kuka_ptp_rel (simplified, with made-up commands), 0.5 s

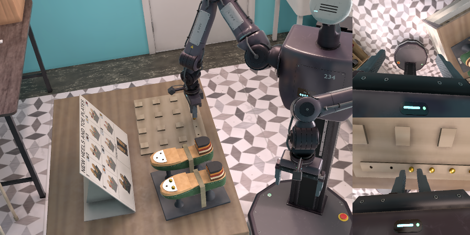R joints 34 138 -97 129 -29 5 -50, 83 -511 873, 0 1 -100, -75 -66 0, 24. L joints 130 9 -118 83 -75 42 159, 510 34 1109, 0 0 -100, 0 -100 0, 110. Torso joints 730. Base. Camera 1447 171 2241, -64 -36 -67, -43 90 -8

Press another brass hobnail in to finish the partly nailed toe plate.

R: PTP_REL {A1 0.30, A2 -3.11, A3 -2.11, A4 -1.60, A5 1.61, A6 -1.79, A7 -0.18}
